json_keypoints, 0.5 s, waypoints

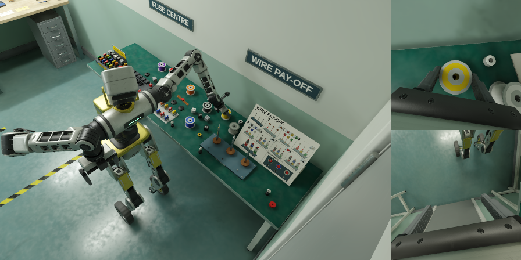R 296 -274 437, 0 0 -100, 0 100 0, 110. L 203 662 46, 20 54 -82, 94 -34 0, 68. Base. Camera 882 -409 1315, -43 48 -77, 71 71 4
{"right": {"points": [296.4, -273.7, 556.6, 296.4, -338.7, 436.6, 296.6, -208.7, 436.6]}, "left": {"points": [179.1, 597.3, 144.6, 243.9, 646.7, 46.1, 161.6, 676.7, 46.0]}, "base": [0.0, 0.0, 0.000]}

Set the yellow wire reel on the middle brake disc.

{"right": {"points": [296.3, -273.7, 556.7, 296.4, -338.7, 436.7, 296.5, -208.7, 436.7]}, "left": {"points": [198.2, 578.8, 226.0, 259.2, 629.5, 127.5, 184.4, 656.8, 127.4]}, "base": [-0.1, 0.0, 0.000]}
